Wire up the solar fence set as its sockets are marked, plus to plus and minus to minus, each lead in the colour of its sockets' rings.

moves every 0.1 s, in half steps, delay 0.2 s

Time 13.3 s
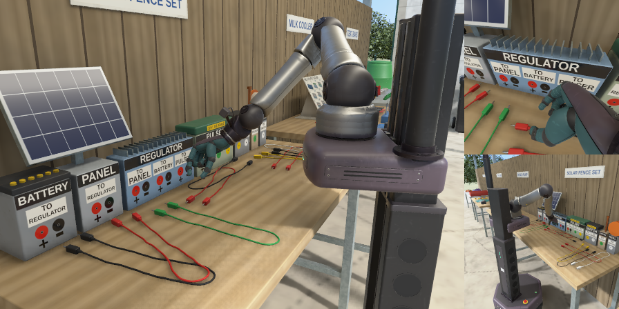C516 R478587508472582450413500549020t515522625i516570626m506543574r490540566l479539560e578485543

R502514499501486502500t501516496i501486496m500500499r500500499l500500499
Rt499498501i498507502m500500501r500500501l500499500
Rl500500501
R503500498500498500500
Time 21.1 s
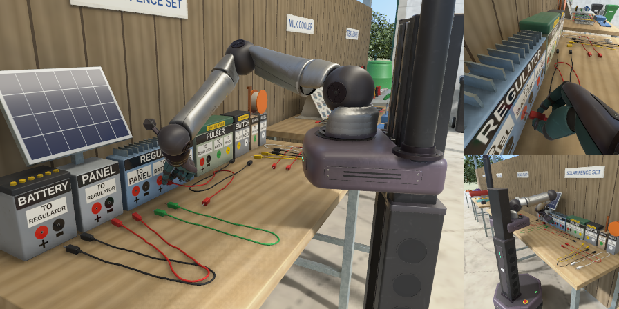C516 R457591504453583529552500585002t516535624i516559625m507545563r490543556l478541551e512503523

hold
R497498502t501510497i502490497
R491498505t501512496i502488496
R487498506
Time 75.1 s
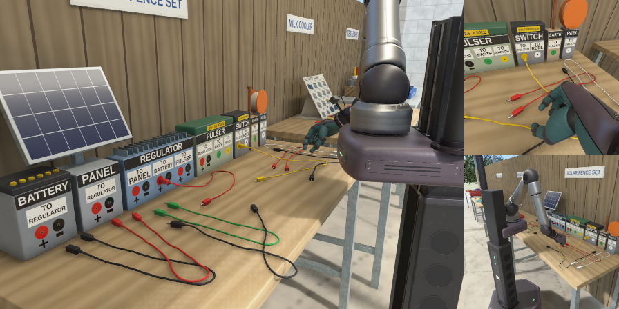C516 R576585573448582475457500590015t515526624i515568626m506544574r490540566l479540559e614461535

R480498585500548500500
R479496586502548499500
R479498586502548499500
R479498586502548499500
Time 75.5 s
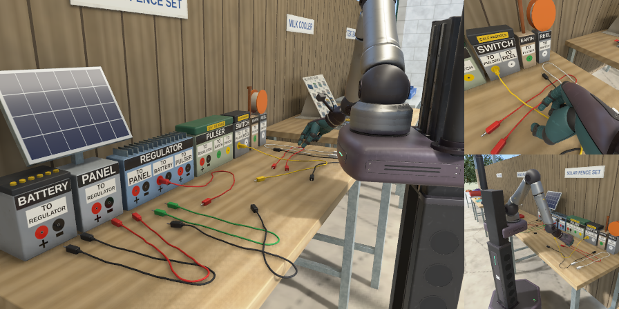C516 R572584591443582492488501599015t515526624i515568626m506544574r490540566l479539560e611462536

R479500586502548499500
R479504586502550499500
R480510585500550500500
R480514585500548500500
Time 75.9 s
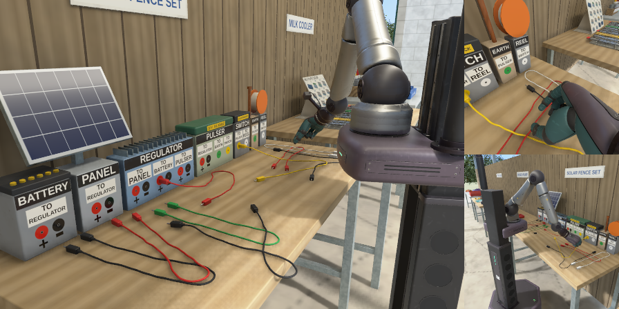C516 R568584606443582509516501599015t515526624i515568626m506544574r490540566l479539560e601463539

R481516579502542499500
R481520569502532499500
R487518554502520499500
R491514540502510499500
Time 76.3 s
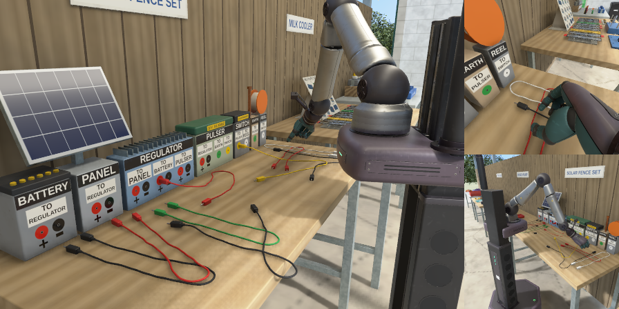C516 R565586620447582522540501592015t515526624i515568626m506544574r490540566l479539560e584468542

R497508522
hold
hold
hold
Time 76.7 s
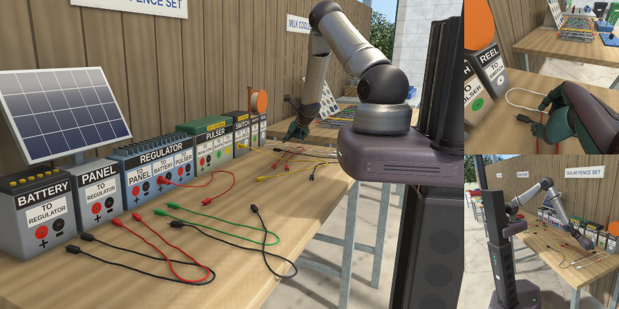C516 R563590630450582528550501586015t515526624i515568626m506544574r490540566l479539560e576474544

hold
hold
hold
R503498498
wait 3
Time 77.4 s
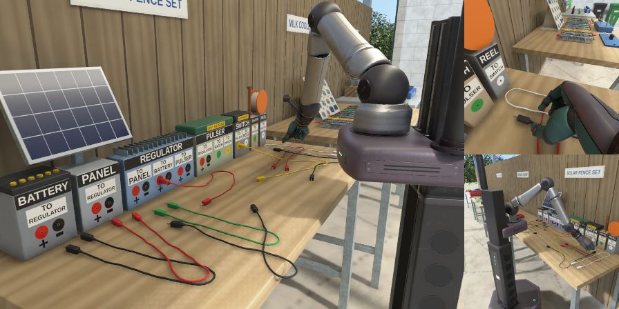C516 R563590630450582529550500586015t515526624i515568626m506544574r490540566l479539560e576474544

R488504507
R474510516
R460526524
R454538526
R463548521
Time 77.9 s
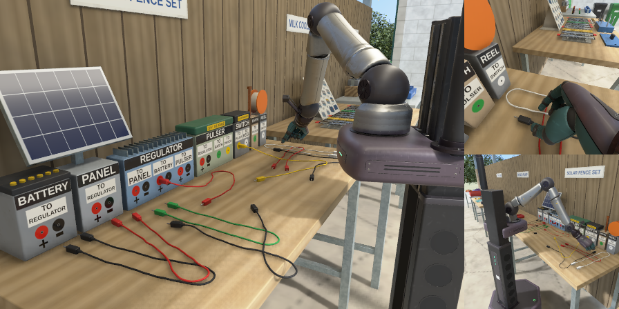C516 R562590631450582529550500586015t515526624i515568626m506544574r490540566l479539560e575476544

R477548510
R492538503
R499524498
R502510499
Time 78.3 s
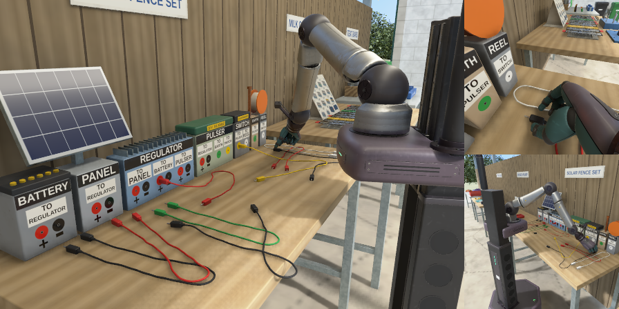C516 R555598635450582528550501587015t515526624i515568626m506544574r490540566l479539560e569484547

hold
hold
Rt500505500i500494500
hold
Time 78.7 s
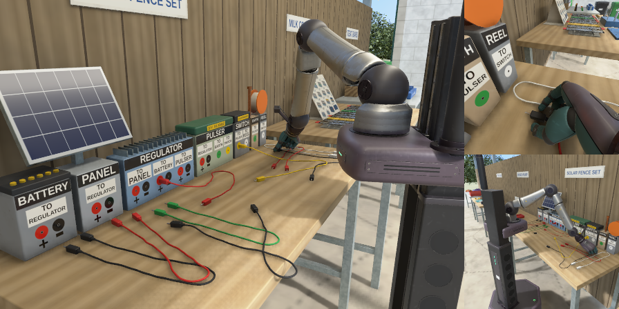C516 R554601636450582529550500586015t515526624i515568626m506544574r490540566l479539560e568487548

Rt499505500i500494500
Rt500504500i501493500
Rt500504500i501494500
Rt500504500i501493500
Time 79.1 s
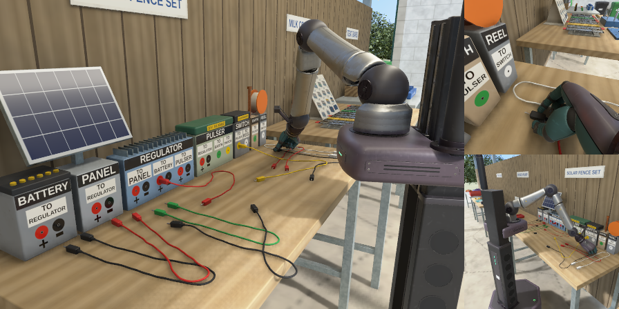C516 R555601636450582529550500586006t515531624i515561626m506544574r490540566l479539560e568487548

Rt500504499i500494498m500500499
Rt501512496i502487495m500500497r500501498l500500498
Rt502520492i504481491r500500497
Rt502521492m500500497r500500497l501500497
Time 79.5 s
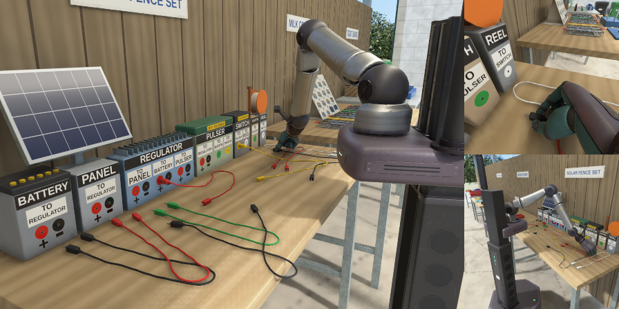C516 R555601636450582529550500586003t515532625i516557626m506544574r490540566l479539560e568487548

R502496499t502521492i502479491m500500497r500500497
R502484496t503519493m500500497r500500497l501501497
R502468493t505519493m500500497r500500497
R501444482m500500497r500500497l500500498
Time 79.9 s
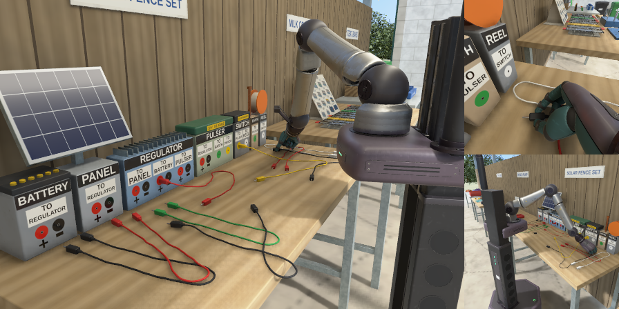C516 R554601636450582529550500586001t514535624i521557626m506544570r490540563l479539557e568487548

R497428464t506520493m500500497r500500497l500500498
R483428434
R465440408t506520493m500500497r499501498l500501498
R444462391500502500500
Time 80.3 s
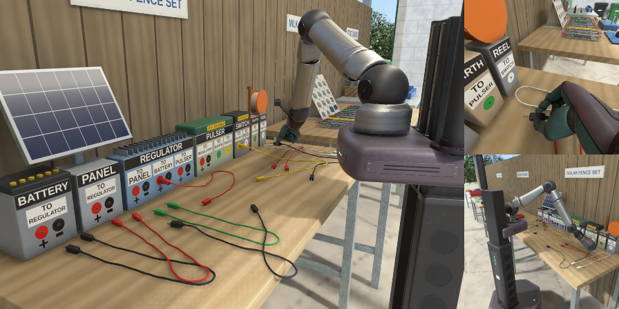C516 R554592632450582529550500586001t514534624i518557626m506544566r491540559l479540553e569480545

R430480387e408466417
R422492386m500501499r500501499l500501499
R422498386
R423498387
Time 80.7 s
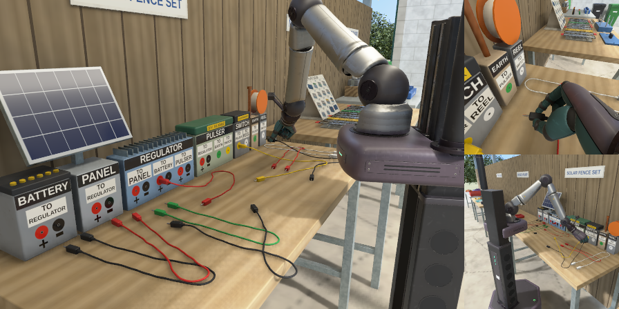C516 R545586614451582529551500586001t515534624i518557626m506544563r490541557l479540552e559469532

R425498386t505520493r500502499
R422498386
R422498386500502500500
R420498387
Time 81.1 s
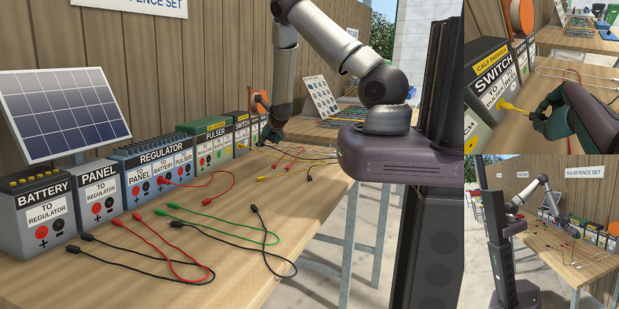C516 R531586595451582529551500586002t516534624i518557626m506545563r490542556l478541551e544467517

R420498387
R422496389
R421492391
R426492403t505520493e453536335
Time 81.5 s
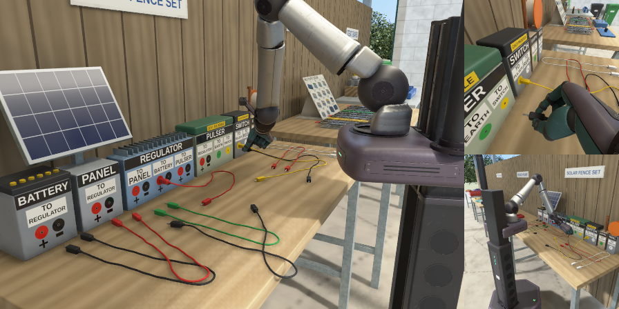C516 R517586576451582530552500585002t516534624i518557626m506545563r490543556l478541551e532467497

R428494416502502499500e458556329
R429502436e464570349
R433524467500500500500e469564422
R439540495e473550488
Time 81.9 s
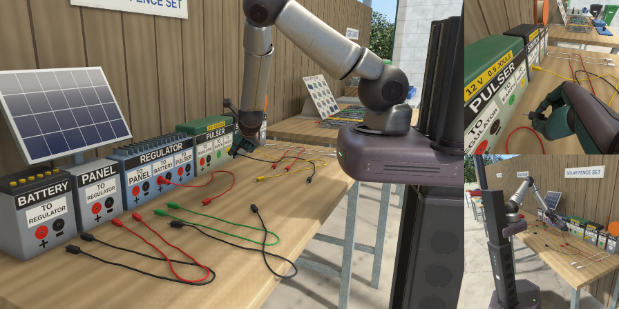C516 R505585560452582531553499585002t517534624i518557626m506545563r490543556l478541551e524472470

R456536515e481528531
R470522516e489514532
R486506511e496504521
Re499502508
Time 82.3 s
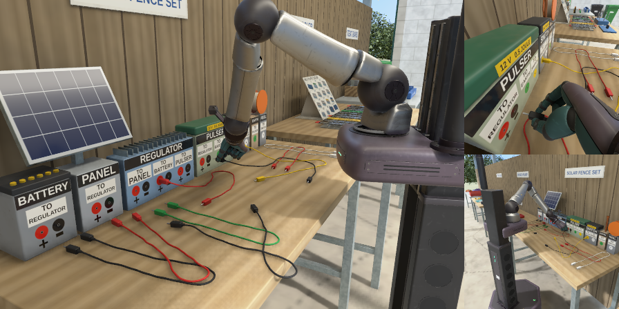C516 R495590558452582530552499585002t518534624i518557626m506545563r490543556l478541551e519481462

hold
R501498502
hold
hold
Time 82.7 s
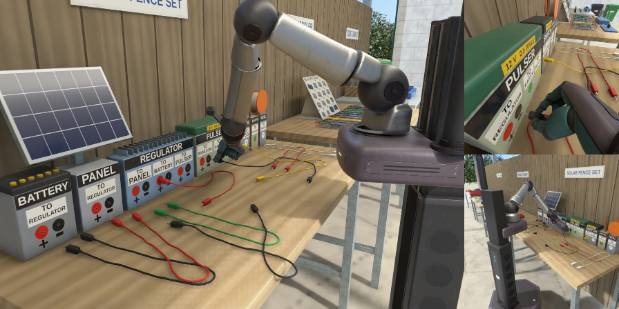C516 R493591559452582530552499585002t518534624i518557626m506545563r490543556l478541551e519482464

R497500505499502498500
R492500509495506494500e512470557
R490500510e513470561
R490500510496504495500e509480544
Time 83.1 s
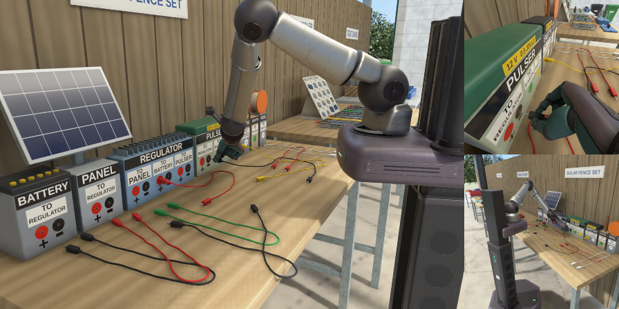C516 R493591559452582530553499585002t518534624i518557626m506545563r490543556l478541551e519481465

R489500506
R491498505
R495498504
hold
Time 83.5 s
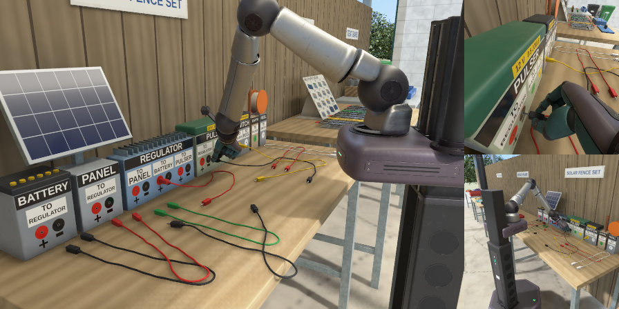C516 R491591561455584530555500584002t518534624i518557626m506545563r490543556l478541551e521478474

hold
R496500501t504523491i502476489
R490500503t505527488i503472486
R487498506t505528488
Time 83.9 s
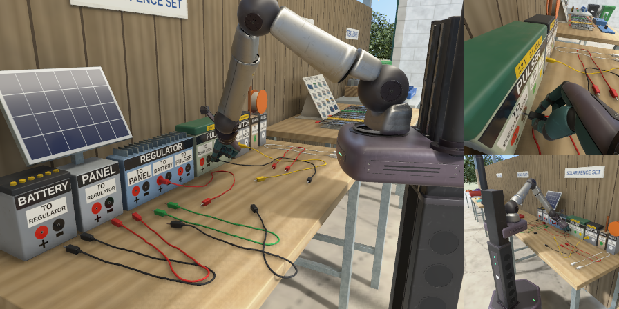C516 R490591561455584530555500584002t517534624i518557626m506545563r490543556l478541551e521477474

R485498507
R483498508
R481498508
R479498509
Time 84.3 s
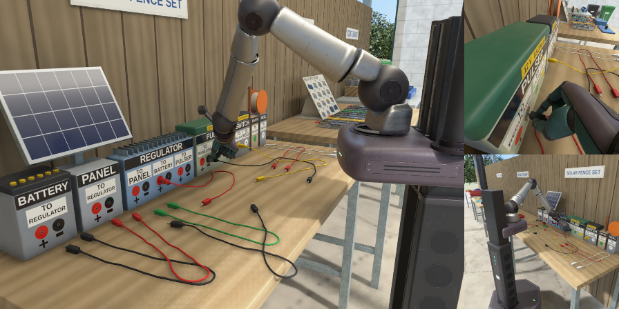C516 R488591562455584530555500584001t517535624i516557626m506545563r490543556l478541551e521477476

R478498507
hold
R484498502
hold
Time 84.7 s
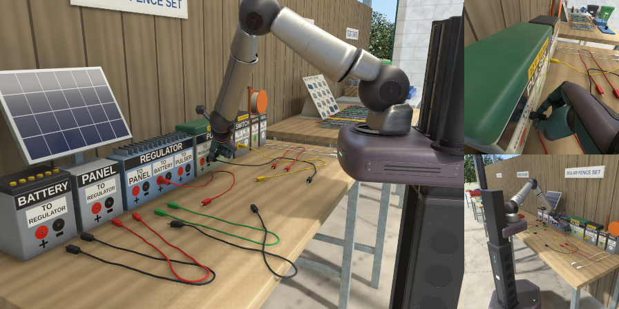C516 R487591563456585530555499583001t515535624i516558626m506545563r490543556l478541551e521477479

hold
R493498501t506520493i504478491
R500498497t502507498i501492498
R506498495t500499500i500501500
R511496494t500496500i499502500
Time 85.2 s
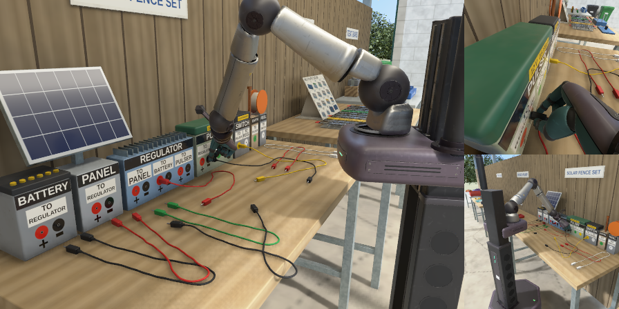C516 R487590562456585530555499583001t514536624i516559626m506545563r490543556l478541551e522477479

R515494493t500495500i500503499
R519490492t501491500i500508498m500498503r500498504l500500503
R523484490t501494500i500508498m500499504r500499504l500499503
R530478489i500504500m500499507r500498507l501498506
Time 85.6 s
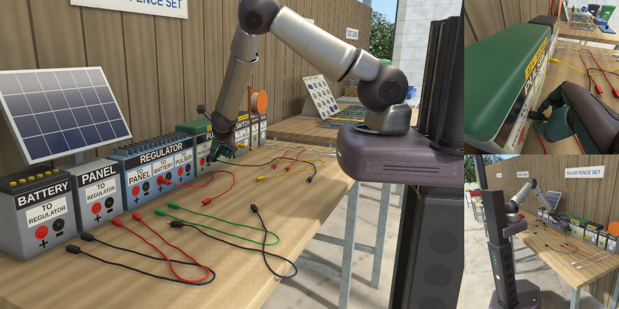C516 R488590562455584530555500584007t514531624i515563626m506545563r490543556l478541551e521476477

R557466488t500499501m500500506
R579458491500498500500i500498501m500500503r500500503l500500503
R573462496501492502500m500500502r500500502l500500502e507492438
R556478499501488502500m500500502r500500502l500500502e498510446
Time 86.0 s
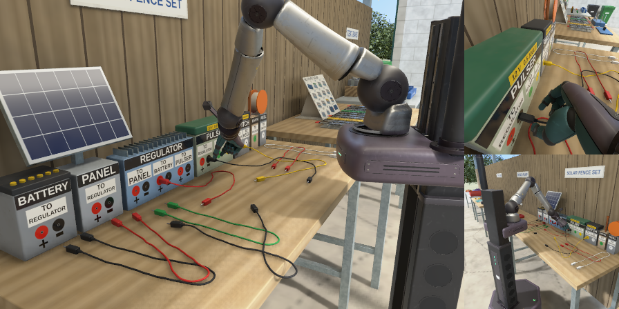C516 R493587560455584530555500584015t515526624i515569625m506543570r490540563l479539557e523473473

R545496502499486498500e506492501
R537500504498484497500m500500502r500500501e530456566
R536494510499476498500m500500502e558426625
R536490513500464503500e578422650
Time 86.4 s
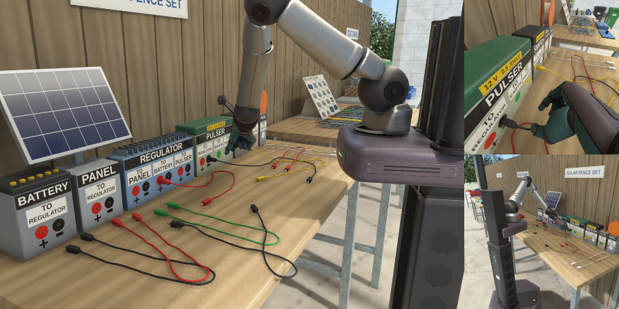C516 R504582559453584527549499587014t515526625i515567626m506543572r490541565l478539559e525472466

R540488514500456503500e588434652
R541490513498452504500e590452638
R541490513498452504500e590464623
R541492513500452503500e591476611
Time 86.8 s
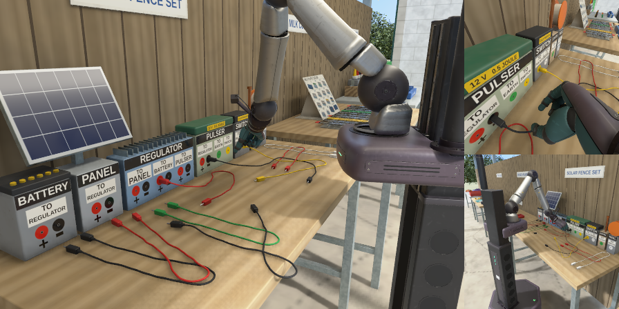C516 R510581561449584517531500595014t515526625i515567626m506543574r490541566l478539559e536460488

R544492514500452503500e593482600
R544494514500452503500
R545494515498452501500
R545494515498452501500
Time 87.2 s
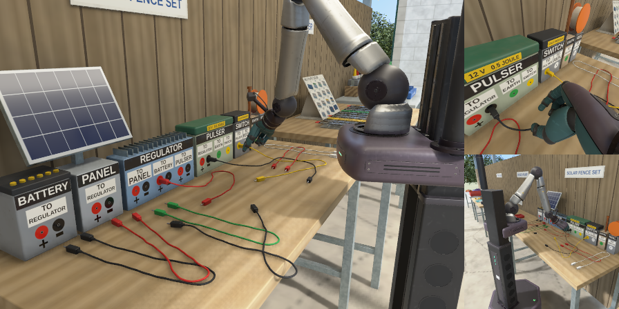C516 R517580563445584502504500600014t515526625i515567626m506543574r490541566l478539559e551455508

R545492515498452501500
R545492515500452503500
R545494515500454503500
R545496515498454501500
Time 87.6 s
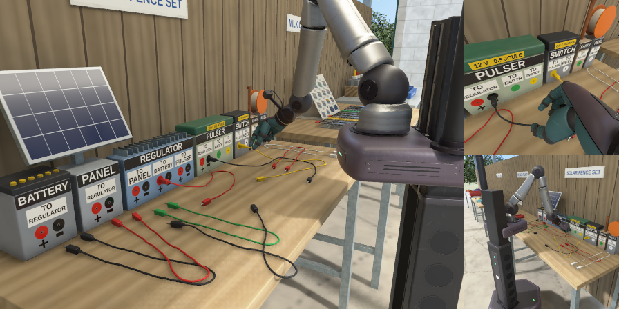C516 R524579565446583486476501597014t515526625i515567626m506543574r490541566l478539559e566454520

R544496514498454501500
R544494514500452500500
R543494512500452500500
R544494514500452500500
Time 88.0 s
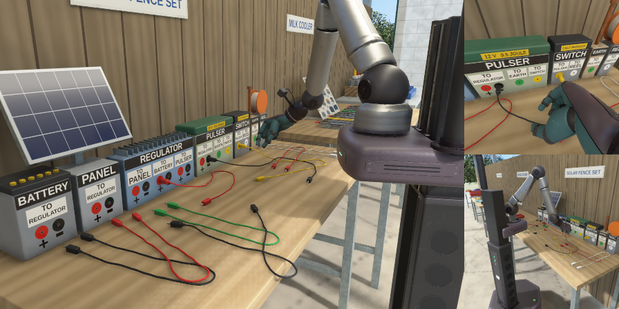C516 R532578567451582472451501587014t515526625i515567626m506543574r490541566l478539559e579455528

R543496512498454501500
R543494512498454501500
R543496512498454501500
R543494512498454501500
